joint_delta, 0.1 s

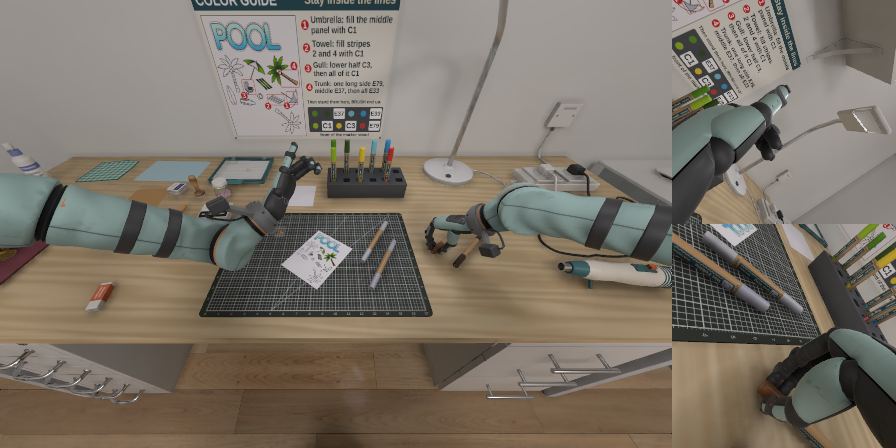R joints 99 79 -88 98 108 -41 9, 629 -242 15, 0 0 -100, 76 65 0, 8, tips 12 27 105, 20 48 106, 5 48 105. L joints 123 58 -124 106 -46 -76 -65, 616 27 229, -4 -91 42, -100 2 -5, 0, tips 55 -80 67, 19 -57 83, 4 -59 87. Torso joints 89. Base. Head 0 23. Camera 276 -1 431, 72 0 -69, 0 -100 0

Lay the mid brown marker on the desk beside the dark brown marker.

R500500500500499500501502t500500500i500502500m500502500 Lt499499500i500500500m500500500 B500500500
